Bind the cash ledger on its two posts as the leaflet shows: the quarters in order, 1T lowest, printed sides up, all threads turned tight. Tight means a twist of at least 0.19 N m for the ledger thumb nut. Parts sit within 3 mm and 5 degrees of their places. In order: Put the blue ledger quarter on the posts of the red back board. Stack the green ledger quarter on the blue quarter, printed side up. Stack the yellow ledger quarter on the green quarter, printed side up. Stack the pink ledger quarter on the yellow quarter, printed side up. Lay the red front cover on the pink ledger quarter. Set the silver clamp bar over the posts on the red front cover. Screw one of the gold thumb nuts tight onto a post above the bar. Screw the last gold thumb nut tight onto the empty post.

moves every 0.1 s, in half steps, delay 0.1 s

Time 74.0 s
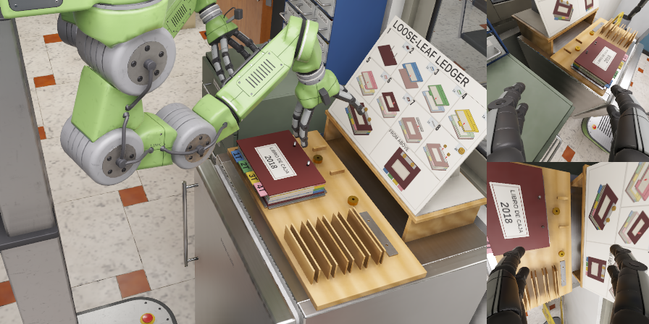C541 R558700523538591516585459532126t519426646i518573647m482574647r482426647e477668464 L510714601554570453445487417126t518574647i518426647m482426647r482574647e436688564

hold
hold
hold
hold
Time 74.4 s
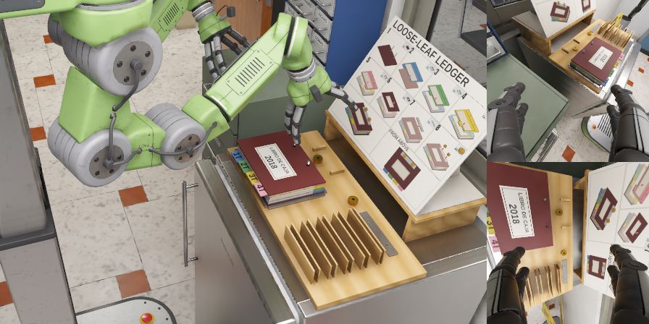C541 R553698522540590516584457532126t519426646i518573647m482574647r482426647e476668464 L505712600556569454445488417126t518574647i518426647m482426647r482574647e435688564

hold
hold
hold
hold
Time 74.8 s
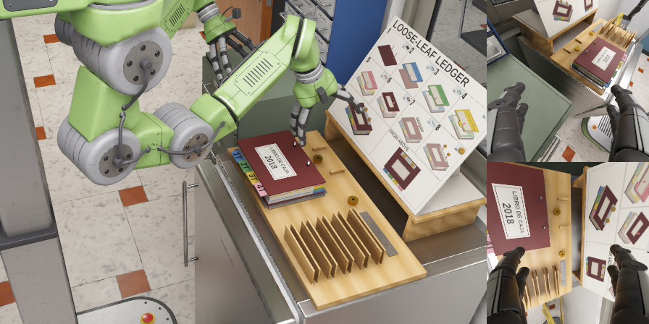C541 R556699523539591516585458532126t519426646i518573647m482574647r482426647e476668464 L508713600555569453445487417126t518574647i518426647m482426647r482574647e435688564

R498504496 L498502496
R502520498e504518502 L502520498e502518502
R504538500e502536502 L504538500e502536502
R502546500e500544500 L502546500e500544502
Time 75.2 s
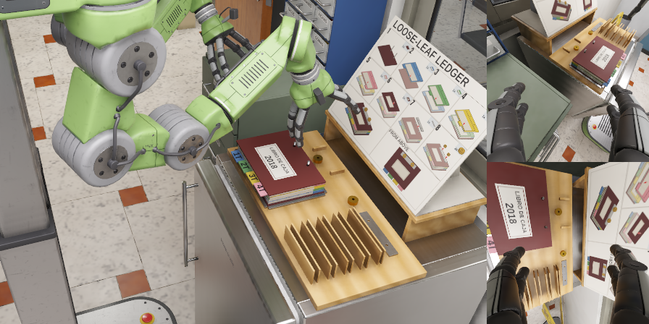C541 R555700522539590516584457532126t519426646i518573647m482574647r482426647e476670464 L507715600555569453445488417126t518574647i518426647m482426647r482574647e435690564

R500544498e500544500 L500542498e500542500
R496538496e500542500 L496536496e500540500
R496524496e502534502 L496524496e502536502
hold
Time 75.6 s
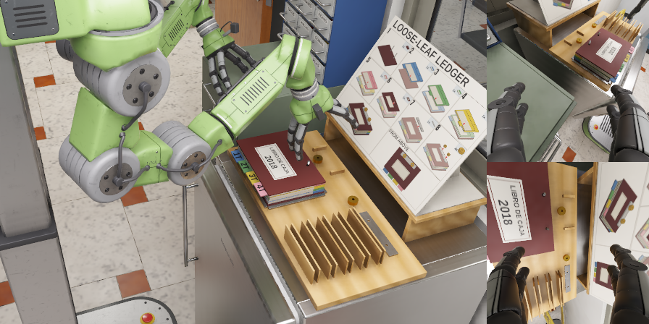C541 R556711523539591516585458532126t519426646i518573647m482574647r482426647e476679464 L507725600555569453445488417126t518574647i518426647m482426647r482574647e435699564

hold
R500500498
hold
hold
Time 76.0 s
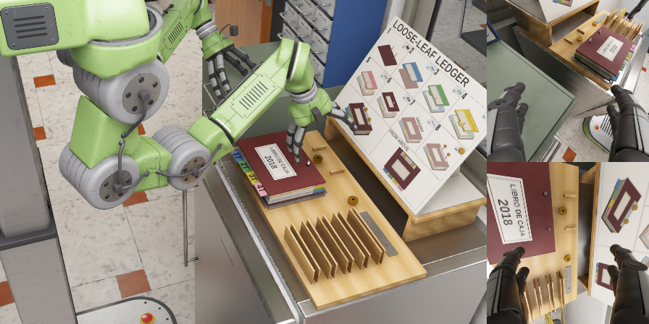C541 R556712523539591516585458532126t519426646i518573647m482574647r482426647e476681464 L507726600555569453445488417126t518574647i518426647m482426647r482574647e435702564

R502502492498494500500t500504500i500497500m500496500r500504500
R508504486496488500500t500510500i500491500m500490500r500509500
R518508478494480502500t500512500i500489500m500488500r500512500
R524512470490474502500t500510500i500489500m500489500r500511500
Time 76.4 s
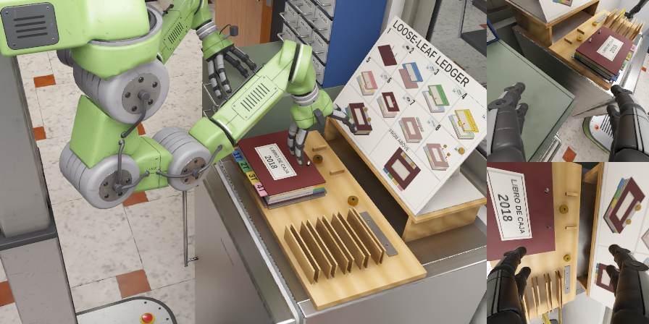C541 R556712521539591516583458537123t519430647i518570647m482569647r482431647e477682464 L507726600555569453445488417126t518574647i518426647m482426647r482574647e435702564

R528514466488470502500t500507500i500490500m500489500r500511500
R528514466488466502500t500506500i500490500m500489500r500511500
R528514464488466502500t500505500i500490500m500489500r500511500
R530516462486466502500t500506500i500490500m500489499r500511500
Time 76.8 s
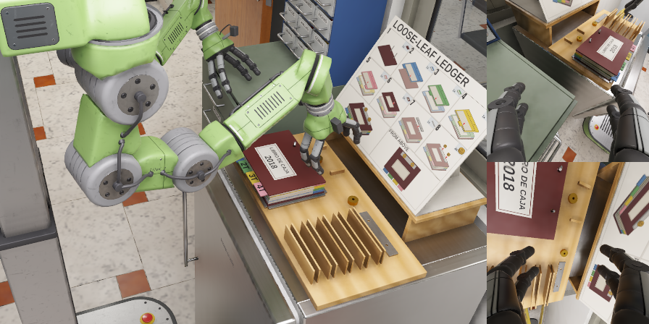C541 R563716514532593517571465561095t519443647i518555647m482553647r482447647e482682463 L507726600555569453445488417126t518574647i518426647m482426647r482574647e435702564

R530514464486466502500t500507500i500489498m500489495r500511496
R528516466488466504500t500508500i500490494m500495499r500506498
R530514464488466504500t500508500i500495498m500496496r500505495
R530514464488466502500t500509496i500497497
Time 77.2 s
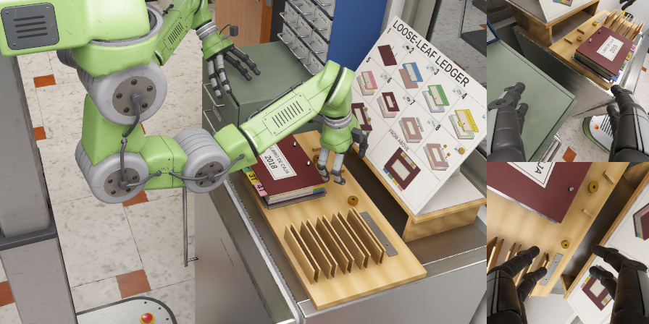C541 R570720507525596515553474581074t519452647i518541644m482542644r482458644e489681463 L507726600555569453445488417126t518574647i518426647m482426647r482574647e435702564

R530514464486466502500t500501499i500496499m500495499r500504499
R528516466486466502500t500509500i500483495m500484496r500515496
R528514466488466502500t500503499i500499500m500498500r500502500
R528514464488468502500t500511498i500491499m500490498r500510498
